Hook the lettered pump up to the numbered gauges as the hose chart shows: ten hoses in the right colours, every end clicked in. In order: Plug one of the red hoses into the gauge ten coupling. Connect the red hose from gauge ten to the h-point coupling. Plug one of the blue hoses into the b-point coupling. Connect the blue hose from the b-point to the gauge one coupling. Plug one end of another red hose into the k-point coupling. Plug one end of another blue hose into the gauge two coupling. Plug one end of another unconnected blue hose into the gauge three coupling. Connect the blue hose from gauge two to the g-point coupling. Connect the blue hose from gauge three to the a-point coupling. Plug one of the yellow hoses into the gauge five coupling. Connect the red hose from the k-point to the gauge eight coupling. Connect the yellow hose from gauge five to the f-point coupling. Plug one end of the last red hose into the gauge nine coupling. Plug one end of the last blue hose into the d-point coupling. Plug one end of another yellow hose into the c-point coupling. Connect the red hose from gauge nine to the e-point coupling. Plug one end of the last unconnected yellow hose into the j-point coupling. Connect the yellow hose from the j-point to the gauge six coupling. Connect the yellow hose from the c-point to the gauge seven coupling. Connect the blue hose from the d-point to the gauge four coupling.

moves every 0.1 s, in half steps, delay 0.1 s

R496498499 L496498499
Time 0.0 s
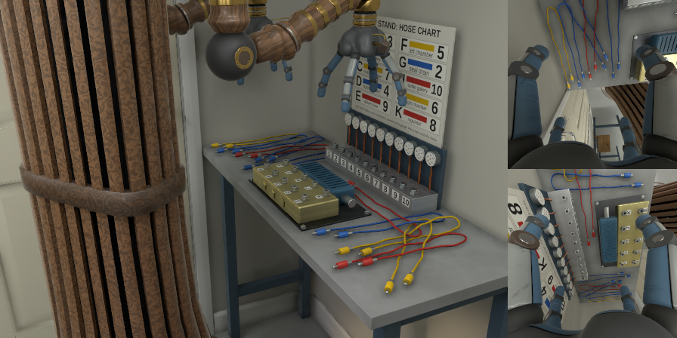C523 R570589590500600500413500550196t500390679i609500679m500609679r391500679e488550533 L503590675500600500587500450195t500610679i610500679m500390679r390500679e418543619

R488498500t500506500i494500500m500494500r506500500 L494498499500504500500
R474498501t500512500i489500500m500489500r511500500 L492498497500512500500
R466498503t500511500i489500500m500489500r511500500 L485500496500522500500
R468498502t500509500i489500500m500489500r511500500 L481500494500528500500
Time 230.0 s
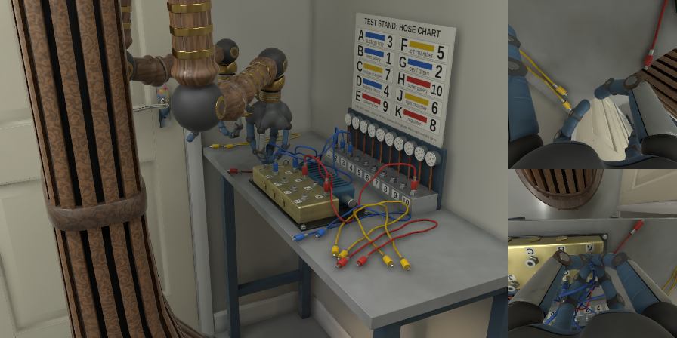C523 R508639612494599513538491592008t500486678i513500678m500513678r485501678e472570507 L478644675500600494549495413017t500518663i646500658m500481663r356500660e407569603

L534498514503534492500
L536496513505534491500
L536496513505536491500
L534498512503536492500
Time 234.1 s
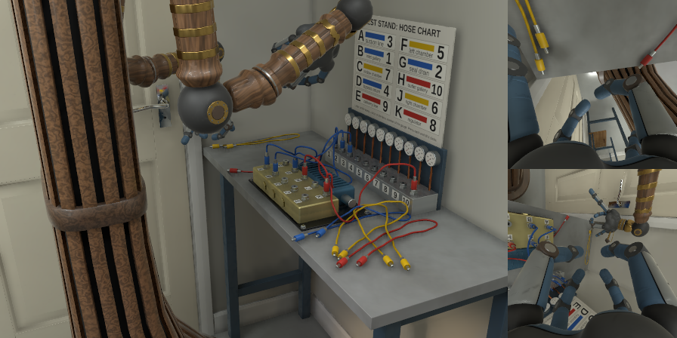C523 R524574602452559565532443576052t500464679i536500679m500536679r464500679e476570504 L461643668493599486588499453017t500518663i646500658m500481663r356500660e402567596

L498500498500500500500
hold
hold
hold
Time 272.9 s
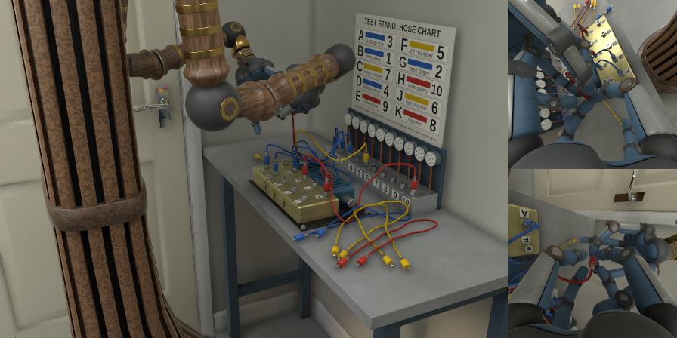C523 R518603626450556566532441574032t500475679i525500679m500526679r475500679e479570507 L514609630543571444421500439000t500510661i616500676m500491659r384500677e402568605

Rt500505500i494500500m500494500r506500500
Rt500504500i495500500r505500500
Rt500504500i495500500m500495500r505500500
Rt500505500i494500500m500494500r506500500
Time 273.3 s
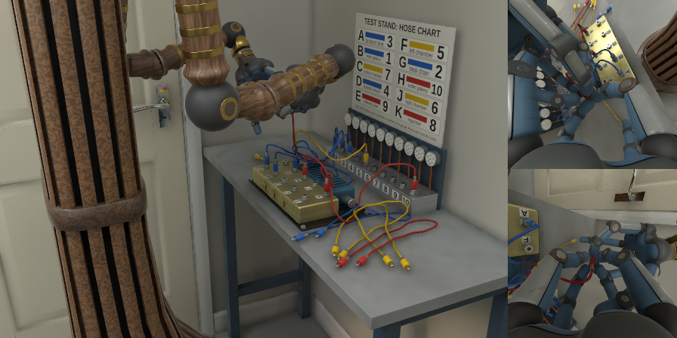C523 R518603626450556566532441574019t500481679i519500679m500520679r481500679e479570507 L514609630543571444421500439000t500510661i616500676m500491659r384500677e402568605

Rt500505500i494500500m500494500r505500500
Rt500505500i499500499m500494499r506500499
Rt500505497i490500495m500491495r509500495
Rt500516490i474500483m500475484r525500484
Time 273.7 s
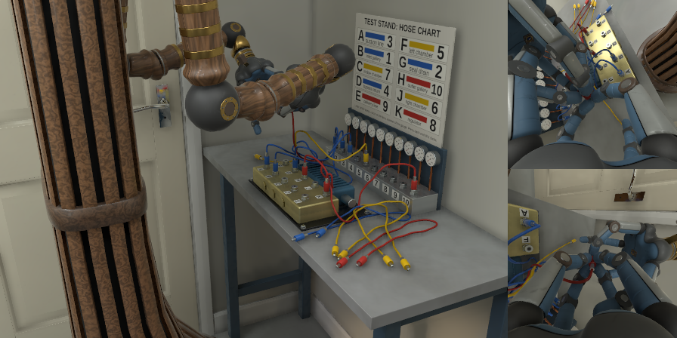C523 R518603626450556566532441574011t500485680i516500680m500516680r485500680e479570507 L514609630543571444421500439000t500510661i616500676m500491659r384500677e402568605

Rt500521485i466500477m500468477r531500477
Ri468500477m500470478r530500478
hold
Rt500519487i469500478r529500479
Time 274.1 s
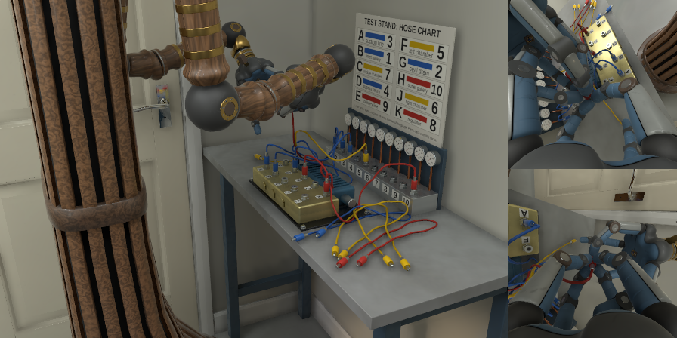C523 R518603626450556566532441574008t500486678i514500679m500514679r487500678e479570507 L514609630543571444421500439000t500510661i616500676m500491659r384500677e402568605

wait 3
L498500498t500491493m500513491
Lt500500499m500501500
L496500501t500501500m500499500
L494502503t500501499m500499499
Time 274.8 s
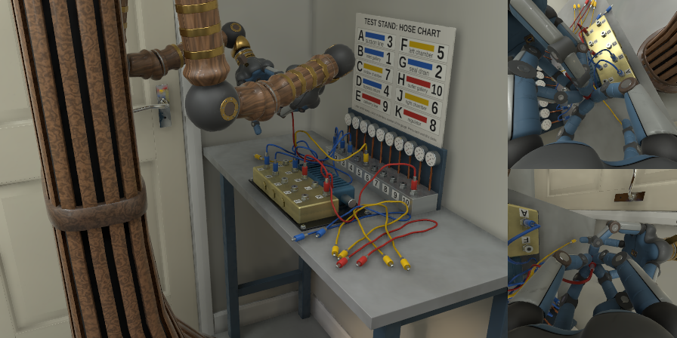C523 R518603626450556566532441574008t500486678i514500679m500514678r487500678e479570507 L514609630543571444421500439001t500511662i616500676m500491660r384500677e402568605

L487512512t500501499m500499499
L477518523t500503499i502500499m499498499r498500499
R497498496 L469500536t500506500i513500493m500494501r487500493
L462476545t500505501i517500491m500494502r483500491
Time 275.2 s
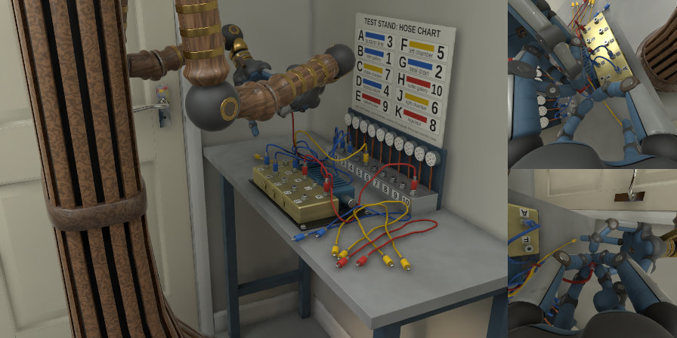C523 R518603626450556566532441574008t500486678i514500679m500514678r487500678e479570507 L512612634543571444421500439004t500513661i616500676m500489659r384500677e402568605

L460466548t500504502i522500487m500495503r478500487
L465466541i517500489m500497502r483500489
L474474530i512500491r488500491
L482482519i507500494r493500494
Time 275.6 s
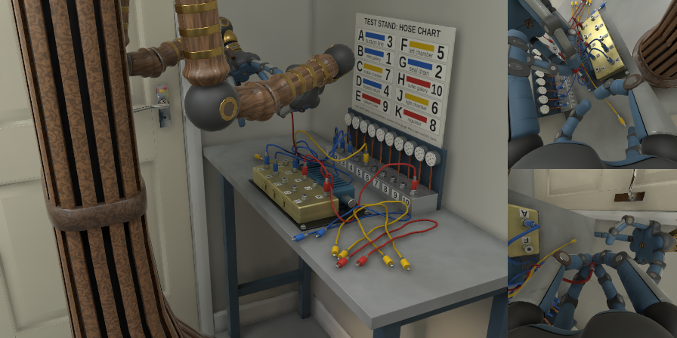C523 R518603626450556566532441574008t500486678i514500679m500514678r487500678e479570507 L504606644544570444421500439016t500518663i638500664m500483662r362500664e404568606

L489488510m500499501
L494494503r497500498
Li501500499
hold
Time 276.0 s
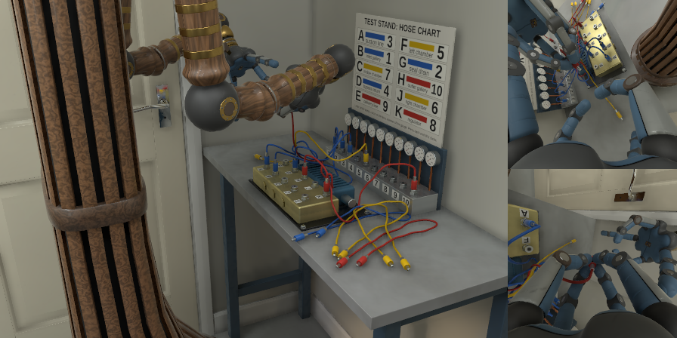C523 R518603626450556566532441574008t500486678i514500679m500514678r487500678e479570507 L501603648543571444421500439017t500519663i645500658m500482663r355500658e406569607

L500498498
hold
L498500498
L497514506507500505500
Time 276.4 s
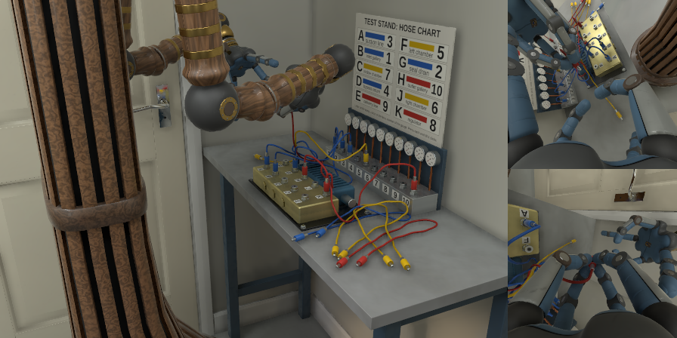C523 R518603626450556566532441574008t500486678i514500679m500514678r487500678e479570507 L501603648543571444421500439017t500519663i645500658m500482663r354500658e406569607

L494532517514500512500
L493546525520500515500
L492556533525498519500
L493562535527498521500
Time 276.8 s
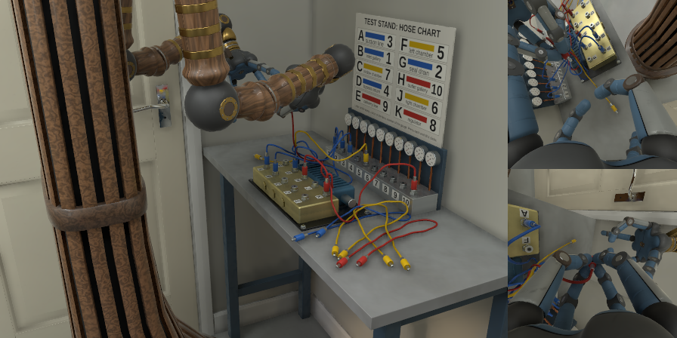C523 R518603626450556566532441574008t500486678i514500679m500514678r487500678e479570507 L500610652538578451421500439017t500519663i646500658m500482663r354500658e407569608

L493564535529498522500
L491566538529498522500
Rt500523485i466500475m502468477r533501476 L493566535529498522500i499500501
Rt500522486i466500476m502469478r532501477 L493566535531498524500
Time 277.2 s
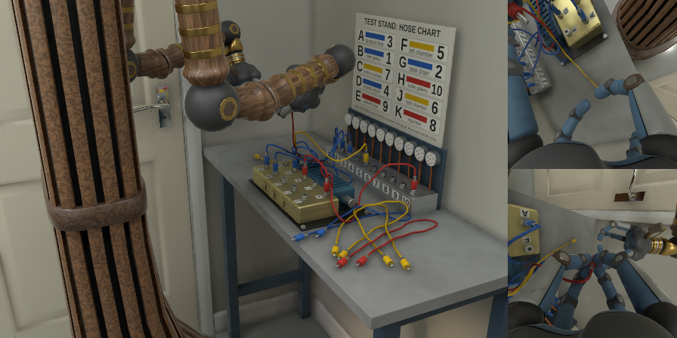C523 R518603626450556566532441574008t500486678i514500679m499513678r486499678e479570507 L498625661525591467421499438017t500519663i646500657m500482663r354500658e408569609

Rt500520487i469500478m502472480r529501479 L493564535531498524500
L492562533529498520500
L494556531527498519500
L495544525522500515500
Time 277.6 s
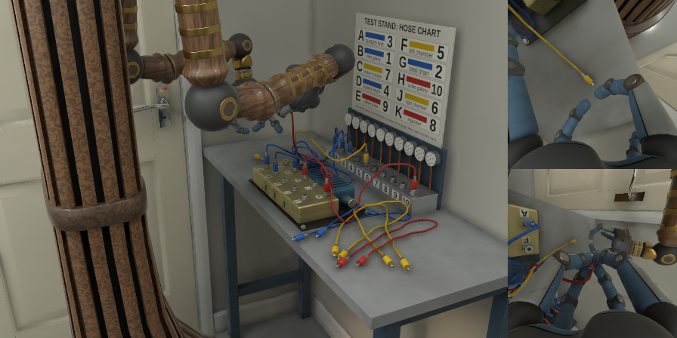C523 R518603626450556566532441574008t500486678i514500679m500514678r487500678e479570507 L496641670509599488422499437017t500519663i646500657m500482663r354500658e411570611

L496532517515500510500
L497520506509498507500
L498510500
L500504498502500500500
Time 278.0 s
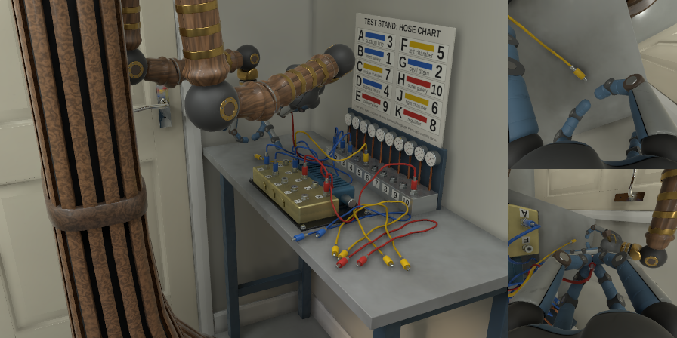C523 R518603626450556566532441574008t500486678i514500679m500514678r487500678e479570507 L495649675500600499423499436017t500519663i646500657m500482663r354500658e413570612

hold
hold
hold
L505508489500508500500
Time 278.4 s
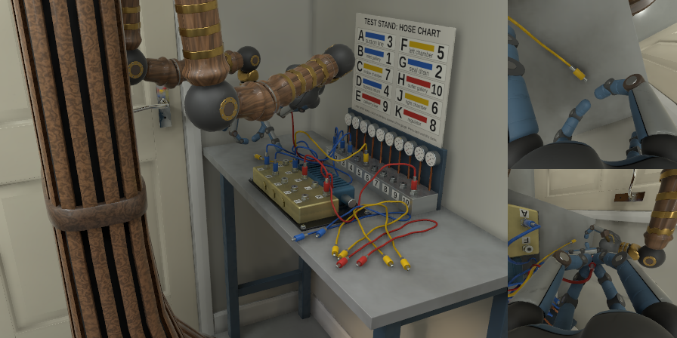C523 R518603626450556566532441574008t500486678i514500679m500514678r487500678e479570507 L495649675500600500423500436017t500519663i646500657m500482663r354500658e413570612

L511520480500516500500
L517528476500518500500
L517530478502518500500
L510530485502512500500
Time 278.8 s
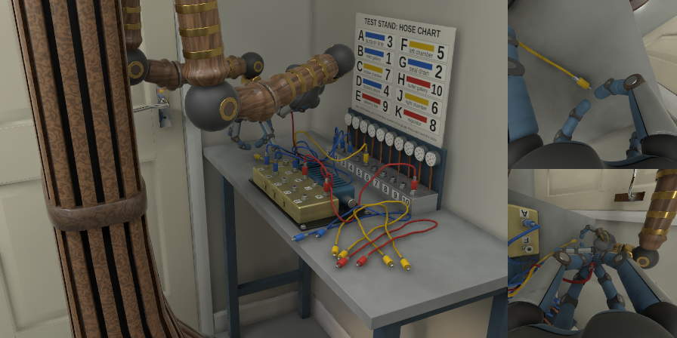C523 R518603626450556566532441574008t500486678i514500679m500514678r487500678e479570507 L498655671500600500416499446017t500519663i646500657m500482663r354500658e414570612

L503526492500504498500
L499524496
L498520498
L500512498
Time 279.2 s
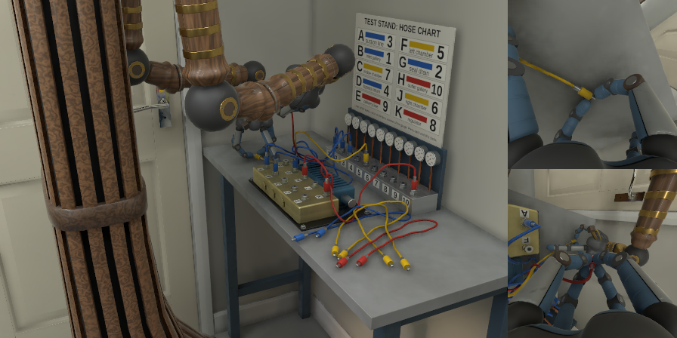C523 R518603626450556566532441574008t500486678i514500679m500514678r487500678e479570507 L499661670500600500414500449017t500519663i646500657m500482663r354500658e414570612

L500502498
hold
hold
Lt500496500m500504500
hold
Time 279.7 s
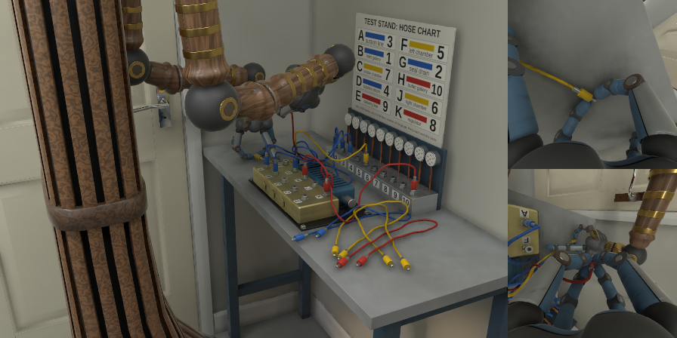C523 R518603626450556566532441574008t500486678i514500679m500514678r487500678e479570507 L499662670500600500414500449016t500518662i646500657m500482662r354500658e415570612

Lt500495500m500505500
Lt500496500m500504500
Lt500501500m500501500
Lt500494495i496500503m500510492r502500502
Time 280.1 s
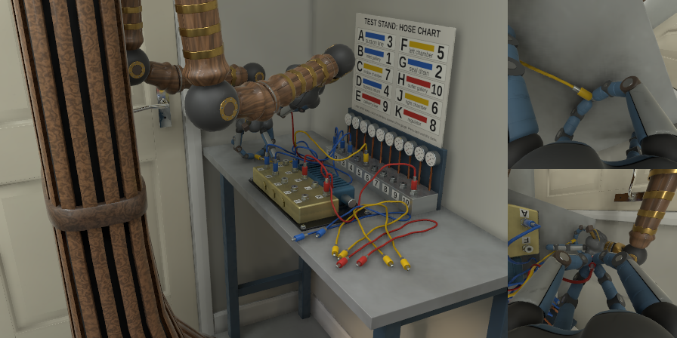C523 R518603626450556566532441574008t500486678i514500679m500514678r487500678e479570507 L499662670500600500414500449006t500513663i646500657m500487663r354500658e415570612

Lt500488489i493500506m500519483r505500505
Lt500483486i492500506m500524477r508500507
Li492500506m500522480r508500507
Lt500489492i492500506m500517486r508500506
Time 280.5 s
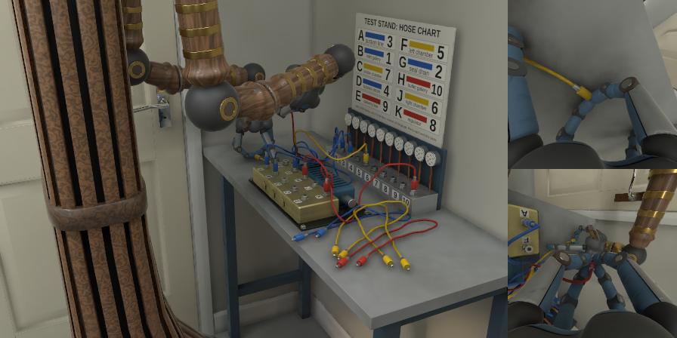C523 R518603626450556566532441574008t500486678i514500679m500514678r487500678e479570507 L499662670500600500414500449000t500509659i639500663m500491659r359500662e415570612

Lt500491494i492500506m500515489r509500507
Lt500490493i492500505m500517487
Lt500488491i492500505m500519484r508500506
R502498498498504500500 L500498498t500485488i492500505m500523479r509500506
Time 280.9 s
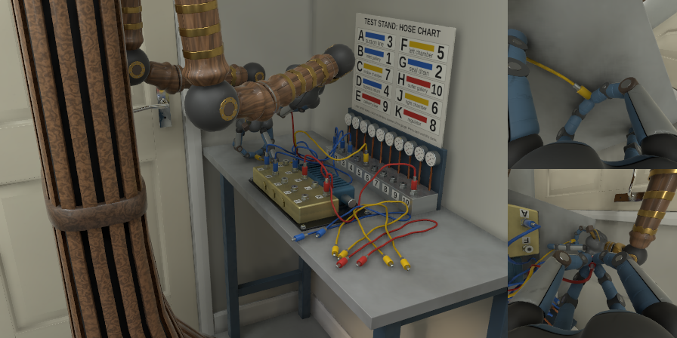C523 R518603626450556566532441574008t500486678i514500679m500514678r487500678e479570507 L499661670500600500414500449000t500509660i636500665m500491660r362500665e415570612

R507498495494510501500 L500492498t500485487i492500505m500524478
R515496492490516501500 L500484498t500485487i492500505
R521494489488524504500 L499472496t500484487i492500505r508500505
R524494487486528504500t501522486i467500477m502470479r531501478 L501456492t500487489i492500505m500521482r508500505
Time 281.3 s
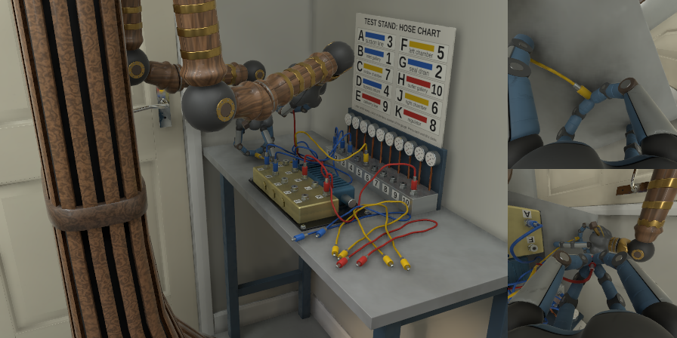C523 R521603625455559567540446574008t500486678i514500679m500514678r487500678e477570506 L499659670500600500414500449000t500509661i628500670m500491660r370500670e414570612

R524494485484530502500 L502442486498500498500t500490492i491500504m500516487r508500505e488498504
R526494484484530502500t501524483i463500472m502466475r535501474 L505434477493500495500t500493494i491500504m500513490r507500504
R526494486484530504500t501527481i460500468m502463471r538500470 L508436467485498490500t500491493i492500504m500515488r503500502
R527494488484530504500t501528480i458500466m502461469r539500468 L511442458478496487500t500489491i496500502m500518485r501500500
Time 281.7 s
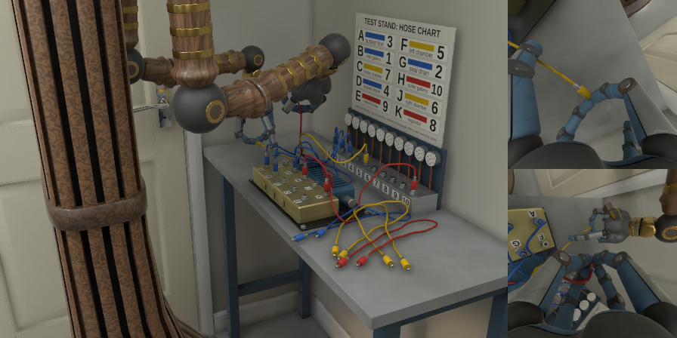C523 R527602623469566569558456569008t500486678i514500679m500514678r487500678e473570505 L500646666504600496414501449000t500509661i618500675m500491661r379500675e411570612

R527496488484530502500t501528480 L510448454474496483500t500487489m500521482
R526496486482530502500t501528480 L512450452471496482500t500485487m500523479r499500499
R526494486482530502500 L511452450471494482500t500484485m500525476r501500500
R528496486484530502500t500527480m500460467r540500467 L511452450471494480500i501500500r502500501
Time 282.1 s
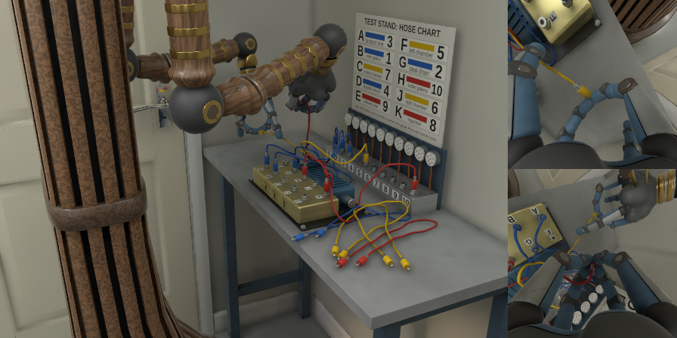C523 R534602620483574565574466558008t500486678i514500679m500513678r487500678e471570504 L503634655516596478416502445000t500509661i615500677m500491661r379500675e407569610

R532498484484532502500 L509452450471496480500r503500501
R534500481484532504500 L511452450469496480500r503500501
R534502479484530504500 L511452450469496480500
R538504479482530502500 L510454452471496482500r502500501
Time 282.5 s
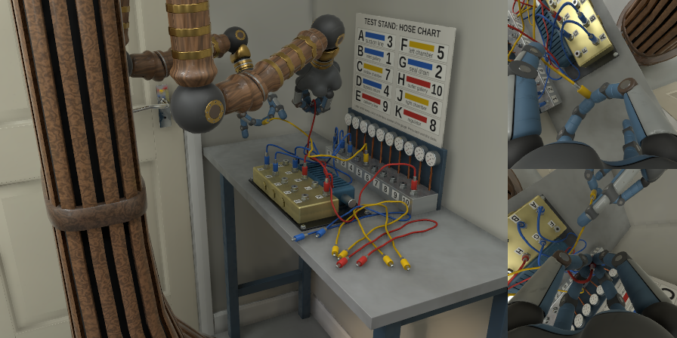C523 R542602616495581558587475542008t500486678i514500679m500513678r487500678e472570505 L506624644531586459419501442000t500509661i616500677m500491661r383500676e404568608

R539506477482530502500 L510458454476496483500
R543508474484530502500 L509466462478496485500
R545512472484530504500 L506474471482498488500
R548516469482530504500 L502484482489498491500
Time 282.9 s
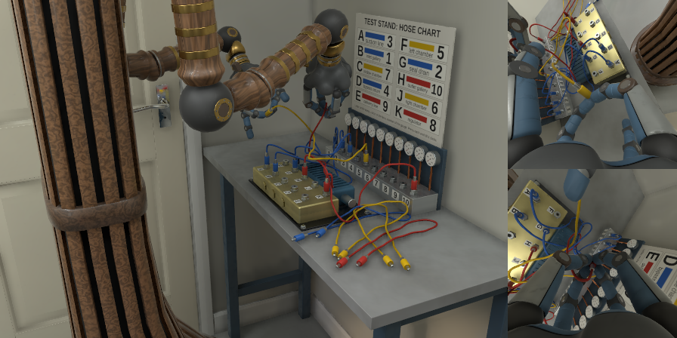C523 R552604611505588547596482523008t500486678i514500679m500513678r487500678e476570506 L509615635541574446420500440000t500509661i616500677m500491661r384500677e401568605

R556520464482530502500 L501492492t500486488i498500501m500521480r502500500
R559522462482530502500 Lt500490492i495500502m500517486r504500502
R561524460484530502500t500525483i462500471m500464472r537500472 Lt500493495m500512491r505500502
R561524458484530502500t500527480i459500466m500460467r540500467 Li498500501r502500501
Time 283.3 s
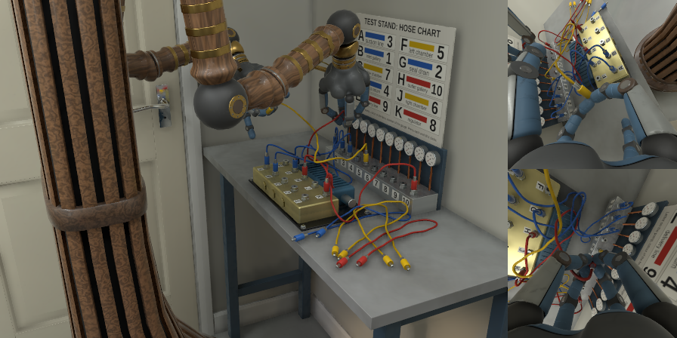C523 R565610603512594533599487502008t500486678i514500679m500513678r487500678e483570508 L509613633543571444421500439000t500509661i613500678m499491661r387500678e400567605

R561526458482530504500t500525483i462500471m500464472r537500472 Li502500499r499500499
R561526460482530504500t500527480i459500466m500460467r540500467
R563524459482530502500e553490507
R563526459484530502500 Li502500499m501512490r498500499
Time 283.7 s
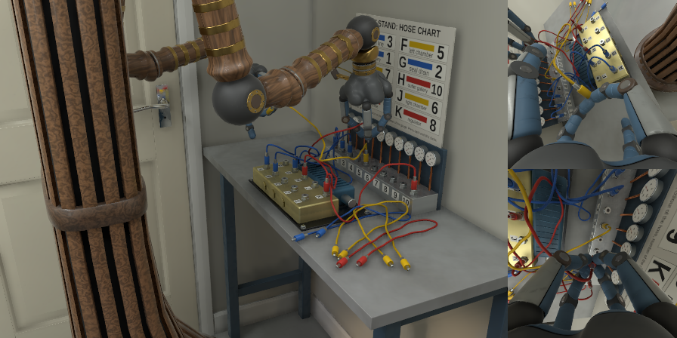C523 R579616593514597518597489481008t500486678i514500678m500513678r487500678e492568510 L509613633543571444421500439000t500509662i613500678m499491662r387500678e400567605

R563530459484530502500
R552540469486524502500
R534554483492514501500
R517556494
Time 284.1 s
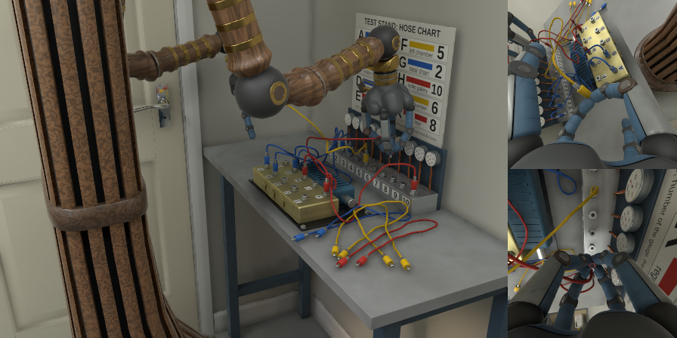C523 R592625585514599504592488463008t500486677i514500678m500513678r487500678e503565512 L509613633543571444421500439000t500509662i615500677m499491662r386500677e400567605

R506544497
R500528498
R496514499
R496504501t500526482i461500469m501462470r538500470
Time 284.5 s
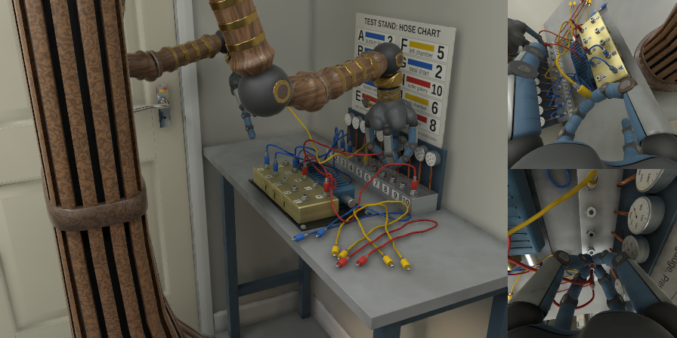C523 R593634585514599503592488462008t500486677i514500678m500513678r487500678e505565513 L509613633543571444421500439000t500509662i615500677m499491662r386500677e399567605

R498500500t500520487i468500477m501469477r531501477
Rt500519488i469500479m501471479r530500479
hold
hold
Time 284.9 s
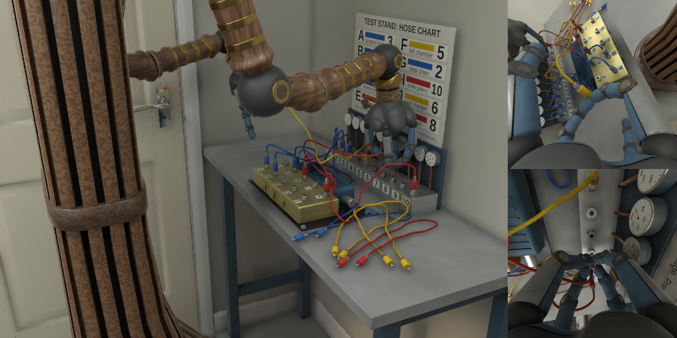C523 R593634585515599504592488462008t500486678i514500679m500514678r487500678e505565513 L509613633543571444421500439000t500509662i615500677m499491662r386500677e400567605

R498508498
R498516498
R498516498
R500512498
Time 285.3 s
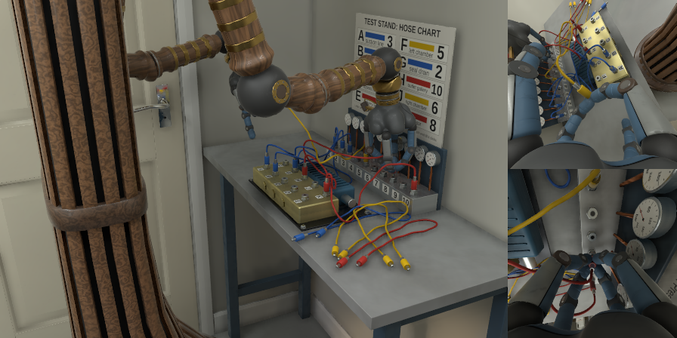C523 R593637585514599504592488462008t500486678i514500679m500514678r487500678e505565513 L509613633543571444421500439000t500509662i615500677m499491662r386500677e400567605

R500508498
R498508498t500523485i465500474m500467475r533501475
R498508498t500525482i462500470m500464471r537501471
Rt500528480i458500466m500460467r540501467
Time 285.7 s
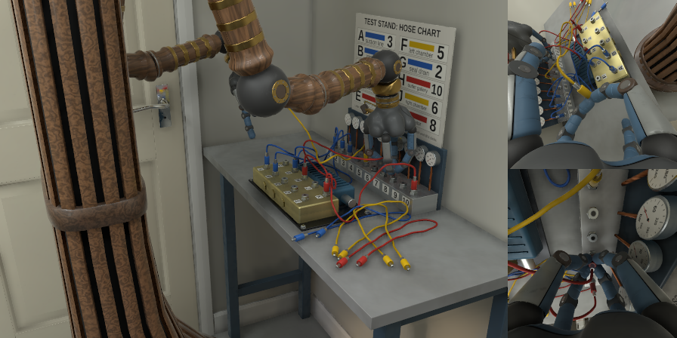C523 R593638585515599504592488462008t500486678i514500679m500514678r487500678e505565513 L509613633543571444421500439000t500509662i615500677m499491662r386500677e400567605

hold
R498506498
hold
R498510498
R498512498
